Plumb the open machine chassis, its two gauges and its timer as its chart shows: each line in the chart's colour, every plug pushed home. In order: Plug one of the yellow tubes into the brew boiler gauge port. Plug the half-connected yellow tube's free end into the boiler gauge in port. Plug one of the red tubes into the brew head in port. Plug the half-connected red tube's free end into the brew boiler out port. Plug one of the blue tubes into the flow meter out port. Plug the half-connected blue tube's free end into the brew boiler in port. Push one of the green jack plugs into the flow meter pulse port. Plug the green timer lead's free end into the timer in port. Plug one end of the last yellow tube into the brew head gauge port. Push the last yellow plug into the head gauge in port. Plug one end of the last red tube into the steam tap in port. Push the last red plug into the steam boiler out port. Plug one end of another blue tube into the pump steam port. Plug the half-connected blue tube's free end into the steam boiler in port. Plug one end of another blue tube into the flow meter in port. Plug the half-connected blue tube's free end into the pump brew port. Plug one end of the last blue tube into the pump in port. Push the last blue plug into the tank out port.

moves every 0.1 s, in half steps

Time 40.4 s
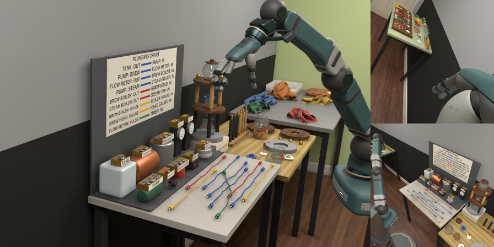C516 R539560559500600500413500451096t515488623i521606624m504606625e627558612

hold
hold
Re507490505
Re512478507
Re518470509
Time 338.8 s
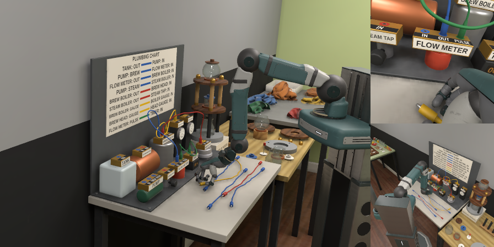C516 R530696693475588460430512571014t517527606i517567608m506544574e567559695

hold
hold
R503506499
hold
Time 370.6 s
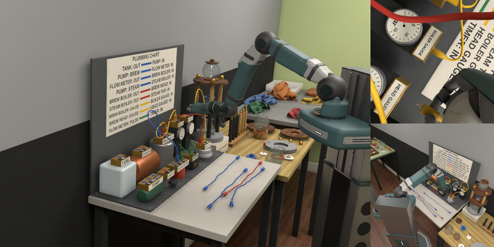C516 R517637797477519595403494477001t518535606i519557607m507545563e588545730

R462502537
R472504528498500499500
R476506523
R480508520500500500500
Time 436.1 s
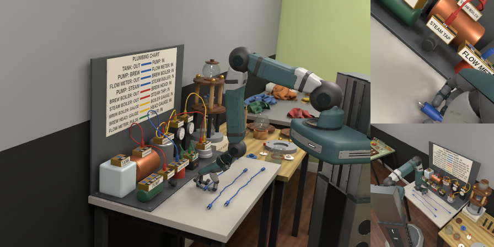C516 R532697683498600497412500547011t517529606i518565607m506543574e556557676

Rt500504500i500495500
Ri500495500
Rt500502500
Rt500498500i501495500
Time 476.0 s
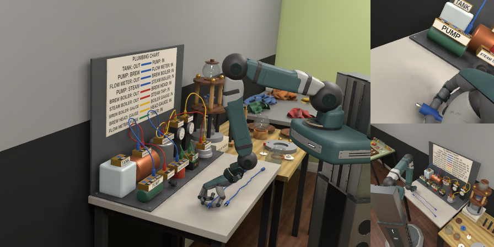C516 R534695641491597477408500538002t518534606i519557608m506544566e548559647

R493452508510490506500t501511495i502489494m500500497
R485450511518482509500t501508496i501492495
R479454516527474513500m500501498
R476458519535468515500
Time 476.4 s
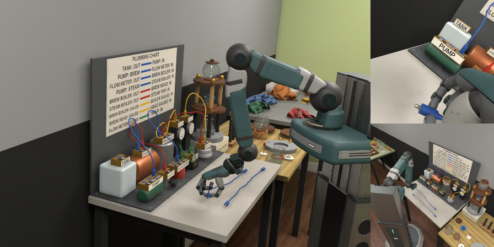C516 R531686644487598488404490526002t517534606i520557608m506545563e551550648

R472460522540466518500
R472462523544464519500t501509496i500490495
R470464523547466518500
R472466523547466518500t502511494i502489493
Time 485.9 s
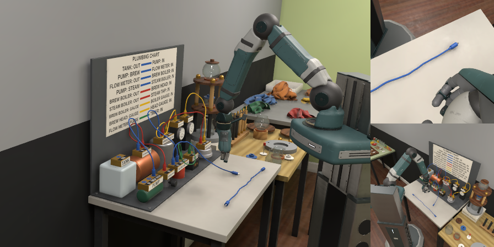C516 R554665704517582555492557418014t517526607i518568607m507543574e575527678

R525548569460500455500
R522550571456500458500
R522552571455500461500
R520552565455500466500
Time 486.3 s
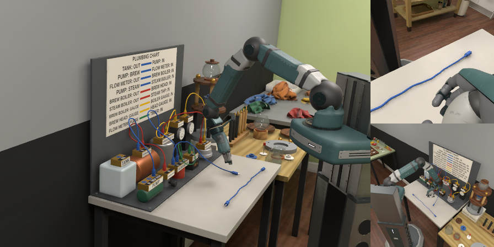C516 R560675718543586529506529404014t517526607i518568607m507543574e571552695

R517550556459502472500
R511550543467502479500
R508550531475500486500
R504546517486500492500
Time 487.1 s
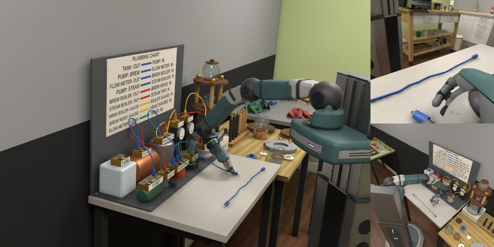C516 R565691728557582504507500400014t517526607i518568607m507543574e574591704

R498500499500500500500
hold
hold
R510504502500502500500
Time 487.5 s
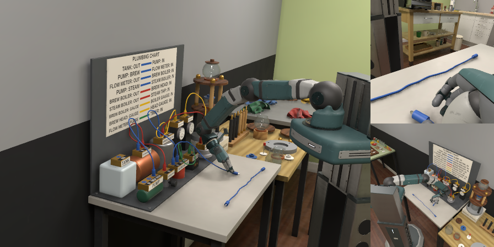C516 R565691728557582504507500400014t517526607i518568607m507543574e574591704

R518508503500504500500
R520514503500504500500
R515516501
R506518500
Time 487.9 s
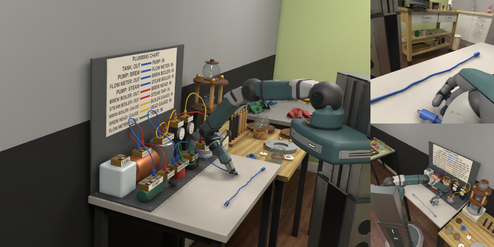C516 R568694728557582503505500400014t517526607i518568607m507543574e575592706

R501516498500500500500
R500510500
hold
hold
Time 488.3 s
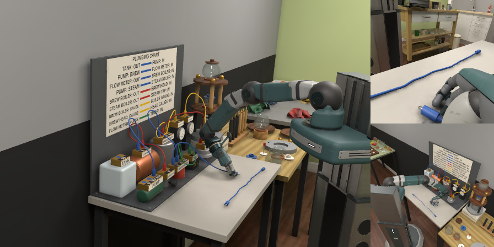C516 R568696728557582503505500400014t517526607i518568607m507543574e576594705

hold
hold
R503500497t500505500i500496501
R505500498
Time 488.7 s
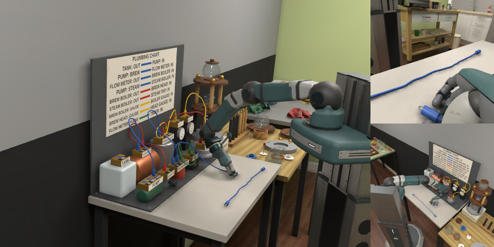C516 R569696728557582503505500400013t517527607i518567608m507543574e576594706

R505500498i500495500
Ri500494500
R498500499500498504500t500501500i501495500
R496500500499494508500t500498500i501495500
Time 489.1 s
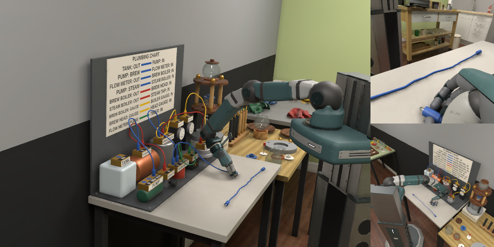C516 R569696728557582503505500400006t517531607i518560608m507543574e576593706

R495500502499490513500t500496500i501494500
R493502502498486516500
R493502502497482520500t500500499i500499499
R493502502497482520500t500504498i500499498
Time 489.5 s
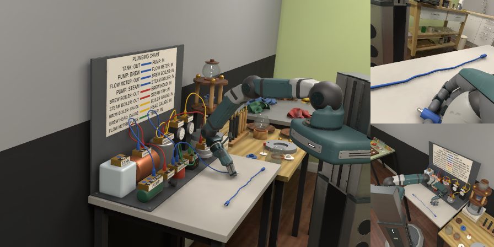C516 R567697728546588507514500401007t517528607i519555608m507543574e575588706

R494502500497484518500t500507498i500497498m500500497
R496500500497486514500t501506498i501495497
R497500501498490510500m500500497
R497502501498494506500m500500497
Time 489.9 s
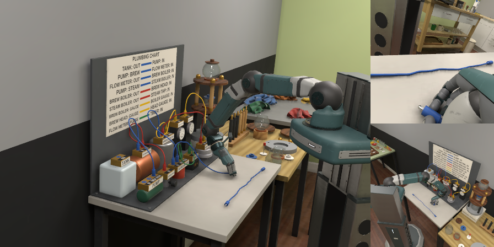C516 R566697728536593509524500403002t518533606i519556608m507543571e575583706

Rm500500497
Rt499502499m500500497
hold
Rm500500497
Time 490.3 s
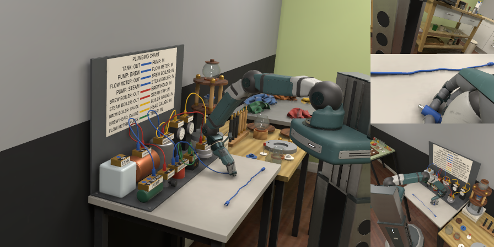C516 R566697728535593509526500403002t518533606i519557608m507544568e575583706

R500498500t499504498i501492496m500500497
R501486498502500501500t500510494i502486492m500501498
R497470497t501517490i504481487m500501498
R492454488507500503500t502517490i504481486
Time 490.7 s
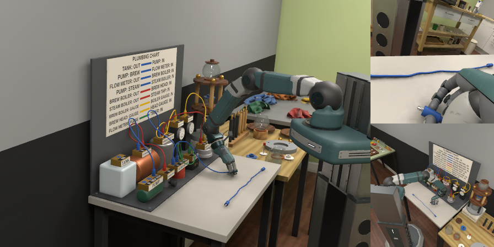C516 R565694728534593510526501403002t517534606i520556608m507544565e574579706

R485448477515500506500t503519489i503479485
R475448458525500512500m500500499
R465450440534498517500
R455448421542500525500
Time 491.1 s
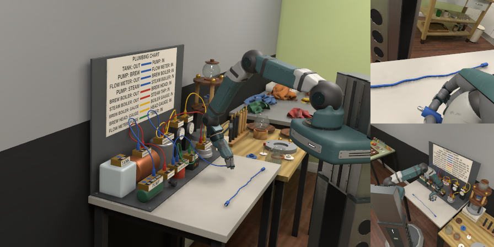C516 R560684721527593526525519405001t517534606i519556608m507545563e571558698

R452448413545502532500
R450448412544502541500
R449450414539502545500
R447454415533504547500
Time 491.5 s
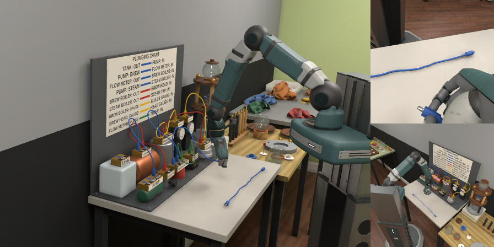C516 R548673703504584554514553416001t517534606i519556609m507545563e570534679

R442460416528504551500
R436468416522504555500
R430474415517504558500
R424482413509504559500
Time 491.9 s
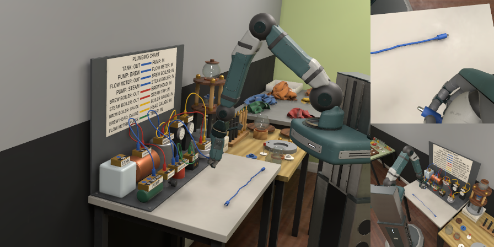C516 R534665687476570568488567427001t517534606i519556609m507545563e571524663

R419488414504504562500
R417494415498504561500
R416498417492504561500
R414502418488502560500
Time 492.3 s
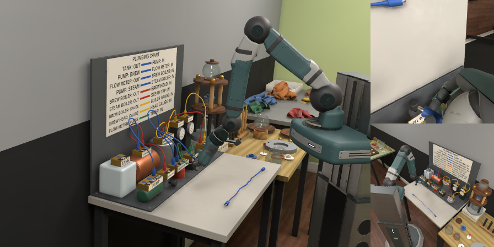C516 R516662671452554569458555428001t517534606i519556609m507545563e564528653

R413506420484500558500
R411508423480500557500
R412508432479500554500
R410510451482500542500
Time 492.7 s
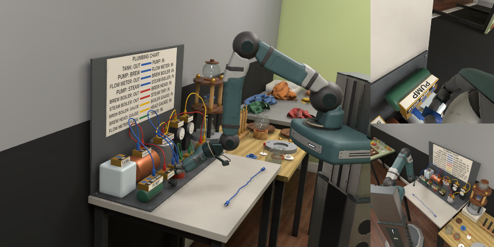C516 R498662656434540564441525423001t517534606i519556609m507545563e554542645

R409512470486500531500
R409512491493502519500
R416512507496502509500
R429510513
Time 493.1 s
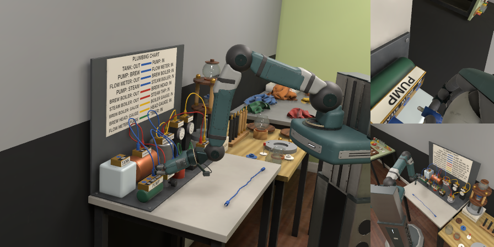C516 R479663653429533562437510423001t517534606i519556609m507545563e550552643

R446510512500502500500
R465512508
R481516504
R493512502
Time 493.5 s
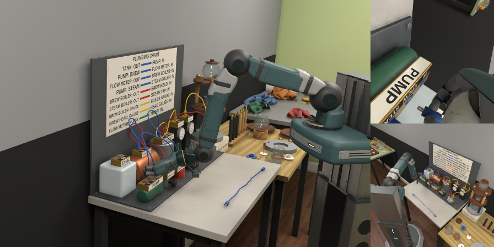C516 R471666655430533563437510423001t517534606i519556609m507545563e548556644

R497504501
hold
hold
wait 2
R501504498497500503500t504524484i506475479
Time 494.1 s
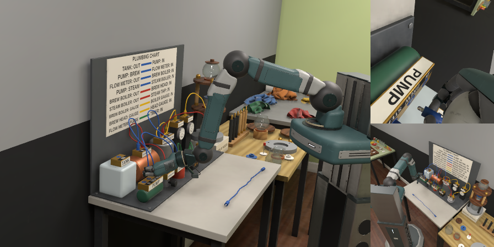C516 R471667655430533563436510423001t517534606i519556609m507545563e548557644

R503506499493502506500t505525483i507474477
R503510499493502508500
R503510499492502510500t505526482
R503508499493502508500
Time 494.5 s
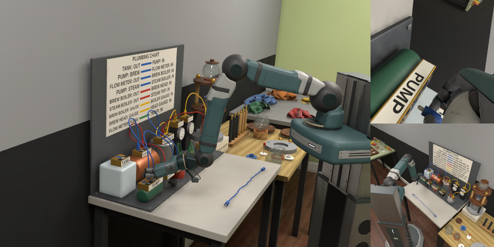C516 R472669655429533562435502424001t517534606i519556608m507545563e547560644

R503506499494502504500
hold
R500502500499500502500
hold
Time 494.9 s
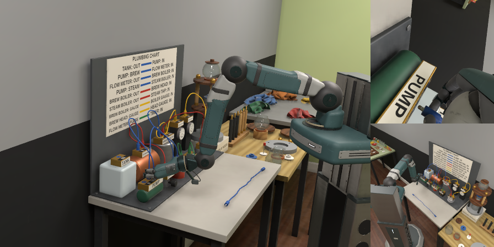C516 R472669655429533562434500425001t517535606i518556609m507545563e547562644

hold
hold
hold
hold
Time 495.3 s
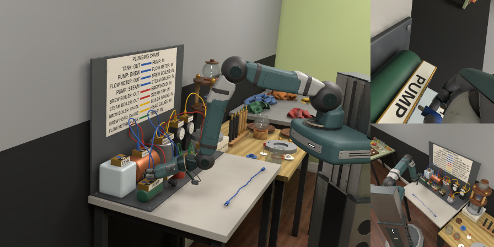C516 R472669655429532562434500425001t517535606i518556609m507545563e547562644

hold
hold
hold
hold
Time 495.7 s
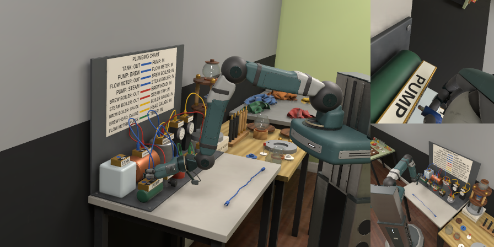C516 R472669655429532562434500425001t517535606i518556609m507545563e547562644

hold
hold
R500500500503500503500
R500500500506498507500
R500504500506498507500
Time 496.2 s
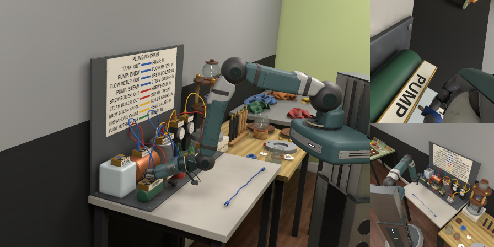C516 R472669655428530562435500424001t517535606i518556609m507545563e546563644

R500506500505498504500
R502510501
R504512501502500501500
R505516504
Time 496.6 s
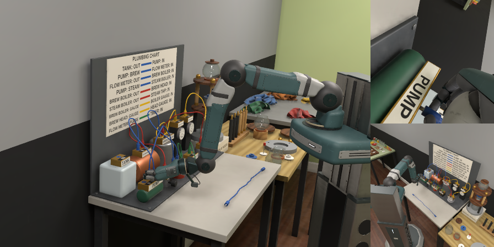C516 R472670655427527563435500424001t517535606i518556609m507545563e546566644

R504522506
R505526504
R507530505t505524484
R507534505t505525482i506474478
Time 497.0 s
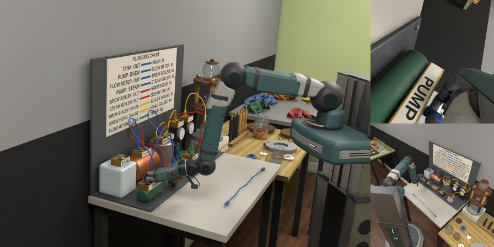C516 R472671656426526563435499424000t515535606i518557609m507545563e546568645

R506538507
R506530507501502498500
hold
R506526507
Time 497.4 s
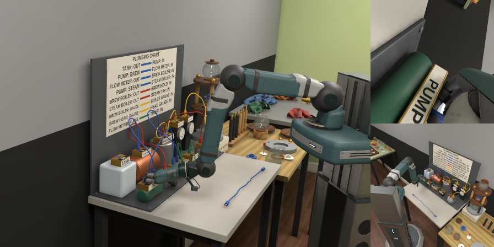C516 R472673656427525563435498424000t513536605i518558609m507545563e545570645

hold
hold
hold
hold
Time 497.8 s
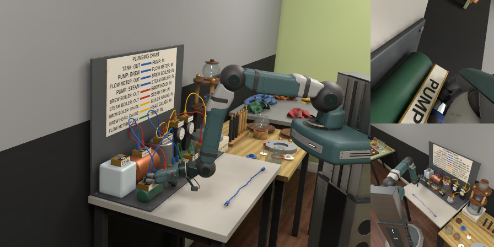C516 R472673656427526563435498424000t513537605i518558609m507545563e545570645

R503516503501500496500
R502506501
R499500497501498496500
R498494495
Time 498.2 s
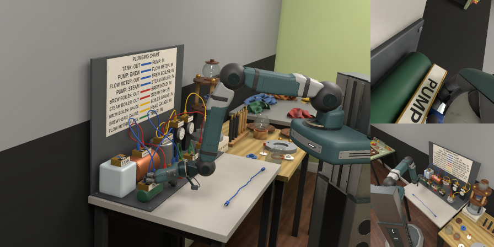C516 R472673656427527563435499424000t515536605i519557609m507545563e546568645

hold
hold
hold
R499498497t503514492i503484491
Rt500501500i500499500
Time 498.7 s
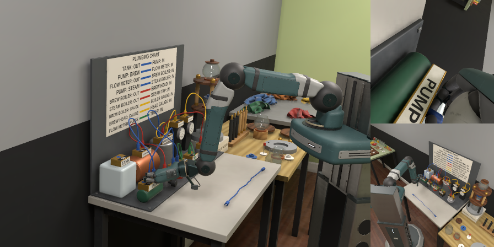C516 R472673655427527562435500424000t515535606i518557609m507545563e546568644

Rt500498500i500502500
R497498501t500496500i500504499
Rt500493499i499509499m500499503
Rt501493499i499507499m500500506
